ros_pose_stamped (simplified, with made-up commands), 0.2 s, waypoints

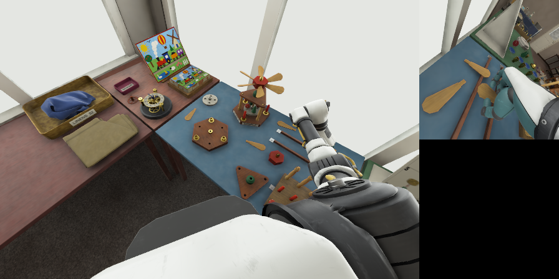R 267 -649 57, -1 1 -100, -88 -48 0, 18, tips 16 24 107, 17 68 108, 6 46 63, -10 43 55, -22 42 50. Base. Camera 58 -30 732, 52 -18 -83, -32 -95 0
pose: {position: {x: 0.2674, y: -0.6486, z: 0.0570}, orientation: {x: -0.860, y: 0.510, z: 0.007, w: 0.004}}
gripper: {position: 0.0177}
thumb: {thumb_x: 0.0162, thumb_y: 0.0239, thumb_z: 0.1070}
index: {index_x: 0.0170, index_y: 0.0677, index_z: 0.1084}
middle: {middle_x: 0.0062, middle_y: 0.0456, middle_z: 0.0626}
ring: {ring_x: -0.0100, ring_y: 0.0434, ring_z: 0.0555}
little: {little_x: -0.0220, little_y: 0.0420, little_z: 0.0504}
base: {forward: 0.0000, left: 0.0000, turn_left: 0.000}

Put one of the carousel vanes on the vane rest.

pose: {position: {x: 0.2564, y: -0.6543, z: 0.0396}, orientation: {x: -0.836, y: 0.549, z: 0.000, w: -0.001}}
gripper: {position: 0.0021}
thumb: {thumb_x: 0.0158, thumb_y: 0.0279, thumb_z: 0.1050}
index: {index_x: 0.0181, index_y: 0.0607, index_z: 0.1057}
middle: {middle_x: 0.0062, middle_y: 0.0448, middle_z: 0.0633}
ring: {ring_x: -0.0104, ring_y: 0.0427, ring_z: 0.0557}
little: {little_x: -0.0213, little_y: 0.0412, little_z: 0.0510}
base: {forward: 0.0004, left: 0.0002, turn_left: 0.000}
